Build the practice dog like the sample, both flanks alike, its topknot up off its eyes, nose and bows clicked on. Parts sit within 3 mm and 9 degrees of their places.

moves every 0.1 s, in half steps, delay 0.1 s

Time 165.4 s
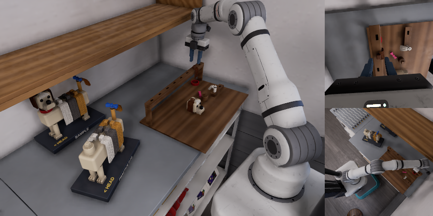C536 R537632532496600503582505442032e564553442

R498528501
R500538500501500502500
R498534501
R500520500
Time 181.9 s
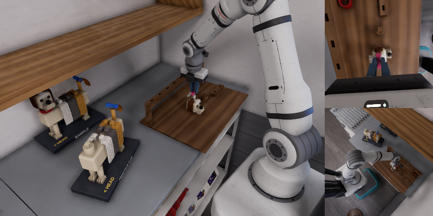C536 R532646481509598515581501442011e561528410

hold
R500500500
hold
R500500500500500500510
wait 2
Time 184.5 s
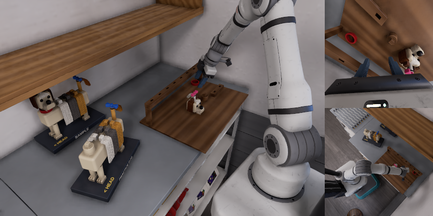C536 R539648507466591522510527404053e573534424

R506520538500532523500
R504518539500532523500
R504518539498530524500
R507518540498532524500
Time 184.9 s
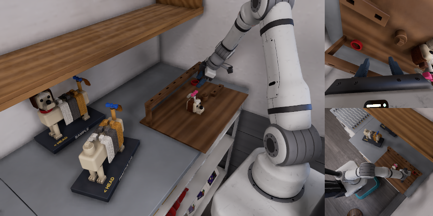C536 R540652515457585530484526405053e575538430

R507518540500532523500
R506516538500532523500
R506516538500532523500
R507518540498534524500
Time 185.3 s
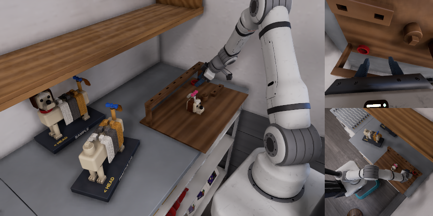C536 R541656523451578540459520411053e577543435

R508518542499534522500
R508516542499532522500
R507514540499532522500
R506514538498530520500
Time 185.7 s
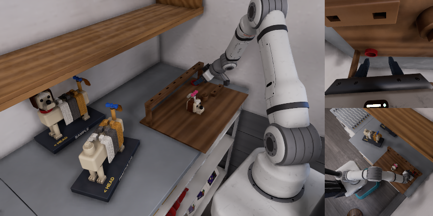C536 R543660531450570550437510423053e578548441

R504512530500526516500
R503510521500518512500
R503504510500510507500
hold
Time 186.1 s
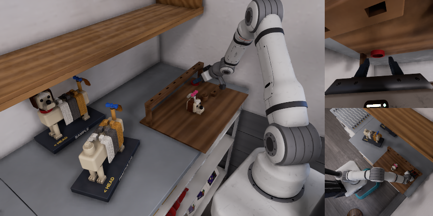C536 R544662537451565558424501435053e578552444

hold
hold
R492510509
R485520518
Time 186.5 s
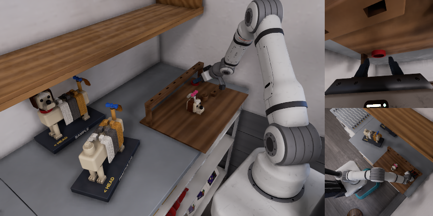C536 R544663538451565559423500436053e578552444

R479528524
R482524522
R489514513
hold
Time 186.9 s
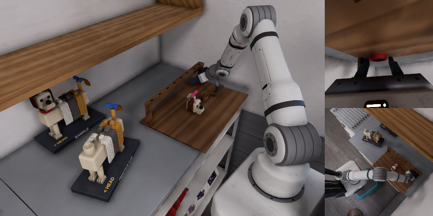C536 R540668542451565559423500436053e576558448

hold
R500498500500500500482
hold
hold
hold
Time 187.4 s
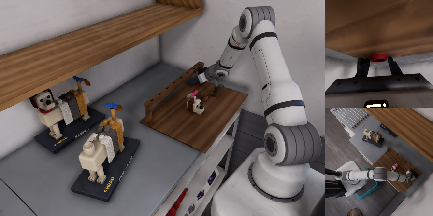C536 R540668543451565559423500436046e576558449

hold
hold
R500488493500498500500
R501476481500496500500
R501466458499492498500
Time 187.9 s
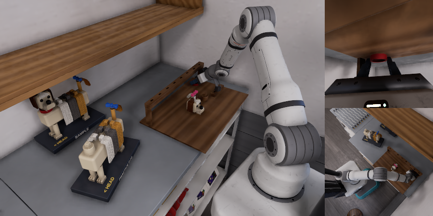C536 R540667542451565559423500436045e576558448

R503464434497488499500
R502456411497484499500
R499450399497480499500
R488446396497478499500
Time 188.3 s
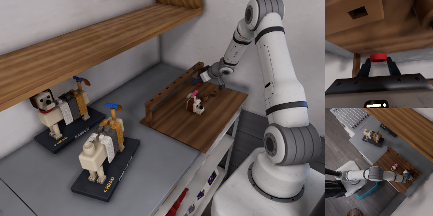C536 R540660530447565554428500431045e577548441

R479444399497478499500
R466440404499478498500
R454438409500478500500
R443440413500478500500
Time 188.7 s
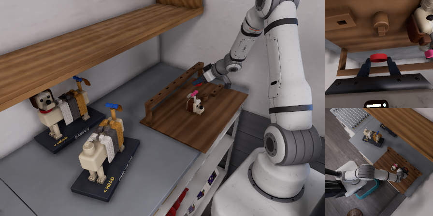C536 R537648510441566546439500421045e578535427

R438444416500476500500
R432452415500476500500
R430460411500478500500
R431468408498478501500
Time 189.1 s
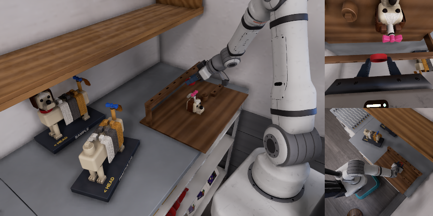C536 R525637492435566536452501412045e575526412

R430472407498476501500
R432476406497476499500
R432478406497476499500
R432478406500476500500
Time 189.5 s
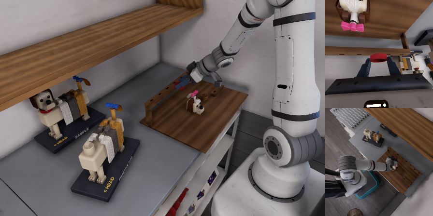C536 R511631473430567525466500406045e572521401

R433478405498476501500
R432478403498476501500
R432480403498476501500
R432482406498476501500
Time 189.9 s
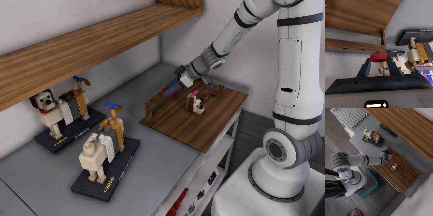C536 R497627453427567513482499402045e571519391

R433482405498476501500
R433482405500476500500
R432482403500476500500
R430484407498476501500
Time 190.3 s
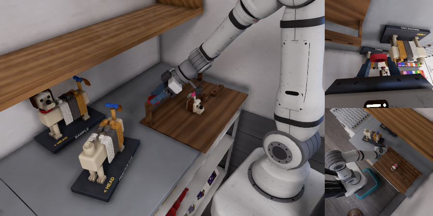C536 R483623433426567500499499400045e569517383

R430484407499476503500
R428484408499476503500
R426484409499476503500
R424488412499478503500
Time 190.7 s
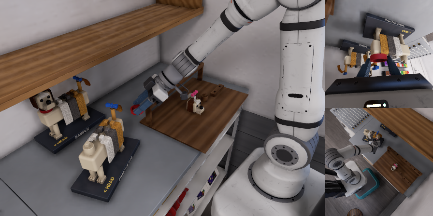C536 R469620414427567488515499401045e567517380

R422490413499478503500
R422494413499476503500
R420496414499476503500
R421500419499478503500
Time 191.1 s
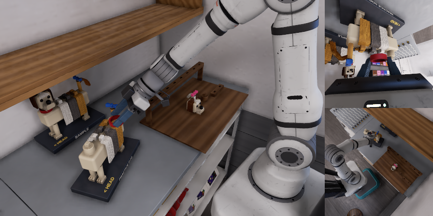C536 R454618395429566476531499405045e559518378

R425504426499480503500
R440506440499484503500
R457506458499488503500
R478502478
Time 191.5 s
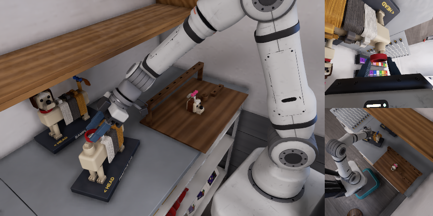C536 R439619380432565466544500410045e548522378

R492502493
R498500501500500500500
hold
hold
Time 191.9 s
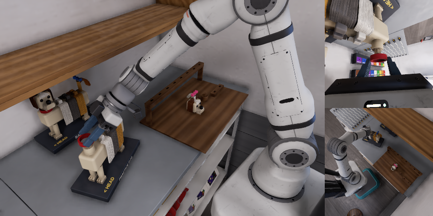C536 R436619377432564464547500412045e546523378

R501510502
R501522502
R501526502
R501522502
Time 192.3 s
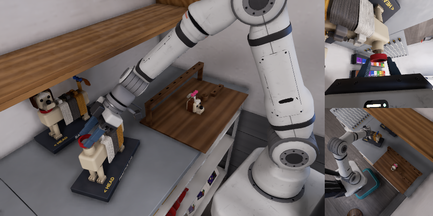C536 R436621377432565464547500412045e545523378

R502516499
R500514500
R500518500
R500524500
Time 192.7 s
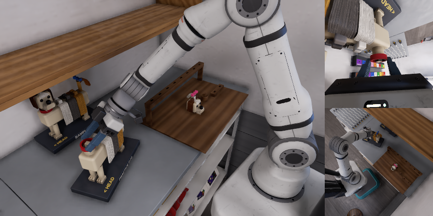C536 R436625377432565464547500412045e542525379

R500528500
R500524500
R502514499
R502506499
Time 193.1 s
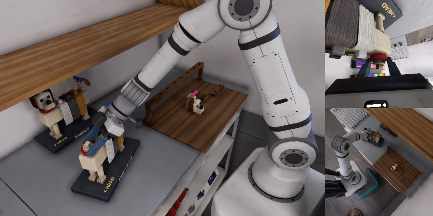C536 R436630377432565464547500412045e539526380

hold
hold
R500504500500500500510
hold
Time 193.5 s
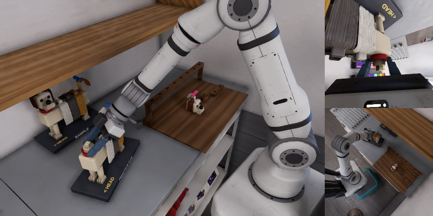C536 R436630377432564464547500412045e539526380

hold
hold
R502488499
R503474501
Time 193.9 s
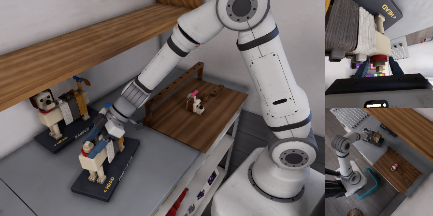C536 R436631377432564464547500411055e539527380

R511462507500498500500
R526462517503496501500
R549470532503494501540
R572480549502492499540
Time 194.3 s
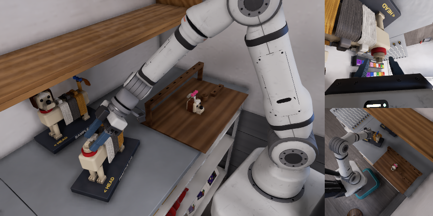C536 R440624380433565464548501412055e544524379

R586492561503490498540
R592502567502490496538
R590510568502490496500
R587514574502490496500
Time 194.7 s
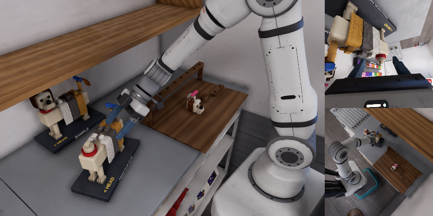C536 R457623392436566461554502416081e554521382

R581518580502490496500
R578518582502492496500
R575520586502492496500
R572518588502492496500
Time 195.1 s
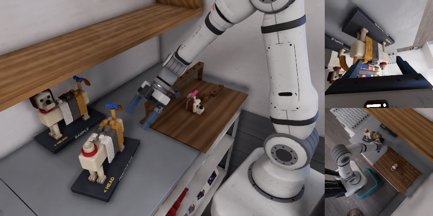C536 R473626409440568458559502419096e558521388

R571520591504490495500
R571520591504490495500
R571520591502492496500
R571518591502492496500
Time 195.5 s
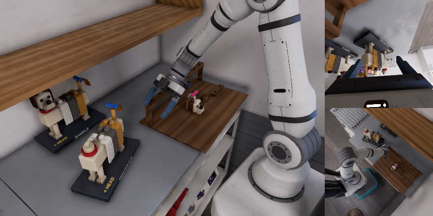C536 R488630427444570456564503423096e560523398

R571520591502492496500
R571520591505492497500
R570520589505492497500
R570518589502492496500
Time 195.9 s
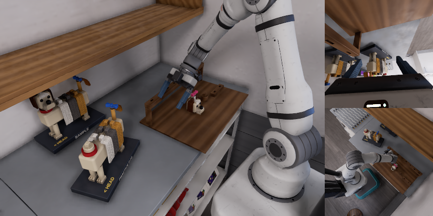C536 R502634445448572455568503427096e562527409

R572520588502492496500
R573520590502492496500
R572520588505490497500
R572520588504490495500
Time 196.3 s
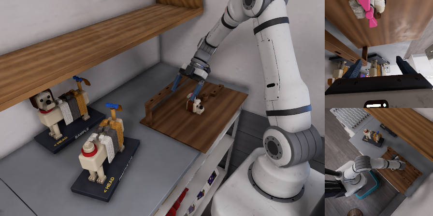C536 R517638464452574453572503431096e566533421

R571524586502490496500
R570530582502492496500
R563540570502490496500
R554550554502490496500
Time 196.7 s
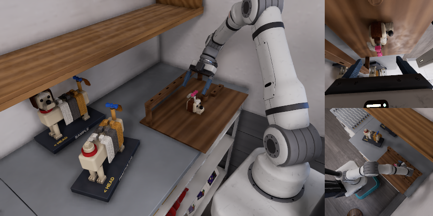C536 R531643481457576451577502436096e571542434

R542554533502490496500
R531550514501492497500
R519536501
hold
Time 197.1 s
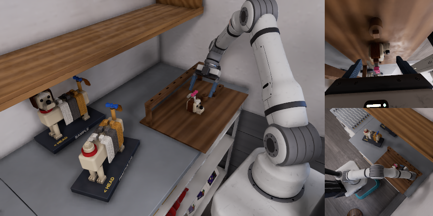C536 R540653487462577449581501441096e573551443

R502504499
hold
hold
R493512492500500500494
R488524484
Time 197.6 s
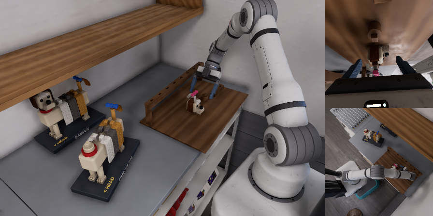C536 R540655487462578449581501442096e573552444

R484534477
R482536476
R482536476
R483536478
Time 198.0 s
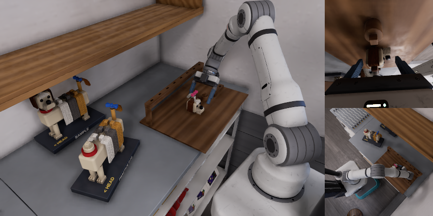C536 R537661483462577449581501442090e571553444

R485532478
R486528480
R493518488
hold
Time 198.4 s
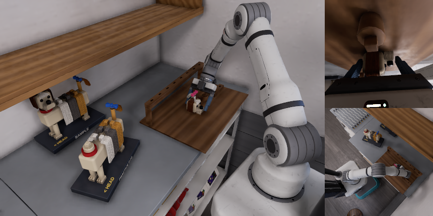C536 R534668479462578449581501442090e569555445

hold
R500498500502500499476
hold
hold
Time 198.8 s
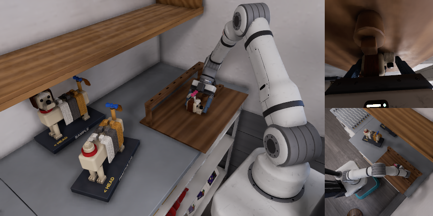C536 R534669478463578449581501441089e569555445

hold
hold
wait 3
R500486500
R496472498
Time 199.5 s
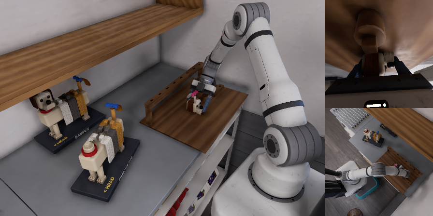C536 R534668478463578450581501442078e569555445

R488466486
R475470473500498500500
R459470452500494500500
R445464437500494500500
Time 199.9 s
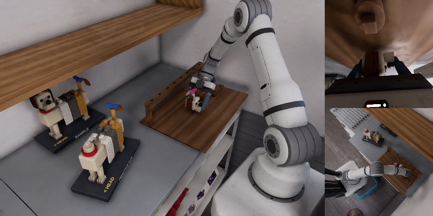C536 R531663475463578450581501442078e568551441

R435460424498494501500
R432458422498494501500
R432458422498492501500
R431456420500492500500
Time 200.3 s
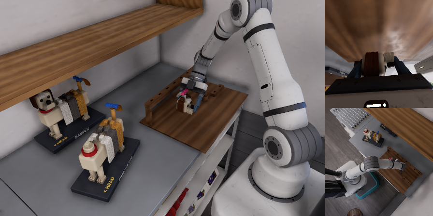C536 R519656461465578448584501446078e561542431

R432456419500492500500
R432458419498492501500
R433458421498494501500
R433458421498494501500
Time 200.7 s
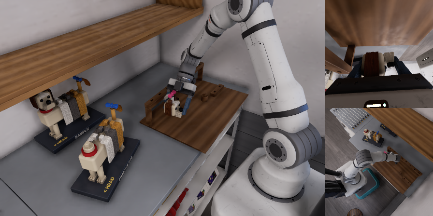C536 R505647444469578446587501451078e555535419

R432458419500492500500
R432458419500492500500
R432458422498494501500
R433458421498494501500
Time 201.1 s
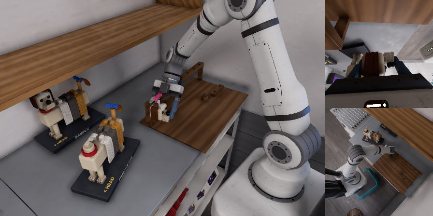C536 R491639428472578444589500455078e551530407

R433458421498492501500
R432458419501492502500
R431460420501494502500
R432460422498494501500
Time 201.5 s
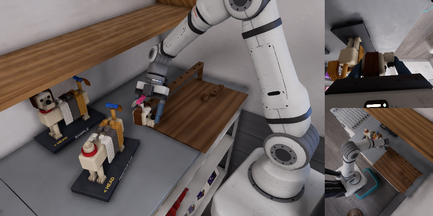C536 R477630411475578443592500460078e548527397

R428460424498494501500
R424462428498492501500
R421464428501492502500
R420472429500494500500
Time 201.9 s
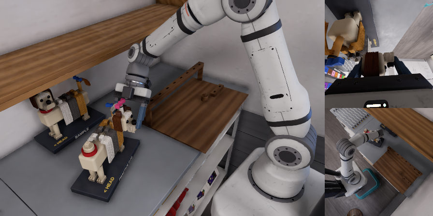C536 R463622395477578441593501464078e544526390

R419480431500494500500
R424488436498494501500
R438498448
R456502463501498502500
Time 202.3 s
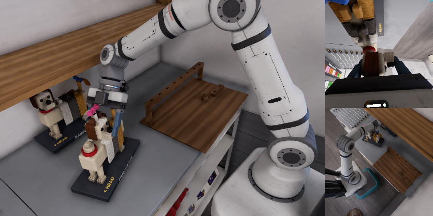C536 R447618380480578441595500469078e536529385

R477502481
hold
hold
hold
